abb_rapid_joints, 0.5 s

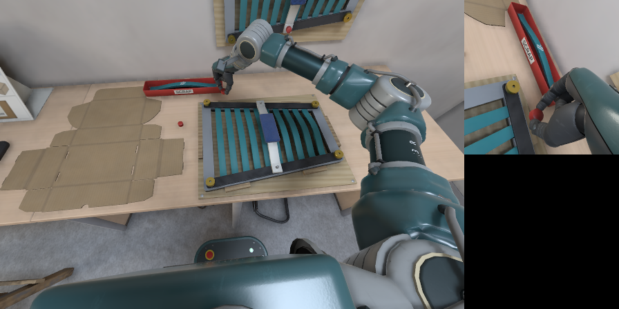R joints 78 35 -77 87 72 -59 12, 635 -30 105, 0 0 -100, 76 65 0, 5, tips 15 34 124, 15 63 125, 7 45 63, -10 42 56, -22 42 51. Torso joints 599. Base. Head -6 60. Camera 120 -9 534, 49 -5 -87, -10 -100 0
MoveAbsJ [77.9,34.8,-76.9,87.4,71.9,-59.0,12.4], vmax, fine, tool0;
g_MoveTo 5.0;
Set_thumb [15.1,33.5,123.9];
Set_index [15.3,62.5,125.2];
Set_middle [6.9,44.6,63.0];
Set_ring [-9.7,42.0,56.0];
Set_little [-21.9,42.0,50.5];
Set_torso [599.0];
Set_base [0.0,0.0,0.0];
Set_head [-5.7,60.2];

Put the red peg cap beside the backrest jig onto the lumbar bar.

MoveAbsJ [72.9,46.7,-69.3,81.1,94.8,-63.0,-29.5], vmax, fine, tool0;
g_MoveTo 0.0;
Set_thumb [16.8,47.2,119.4];
Set_index [17.2,49.6,121.1];
Set_middle [6.9,44.7,63.1];
Set_ring [-10.6,41.8,56.5];
Set_little [-21.6,42.0,50.4];
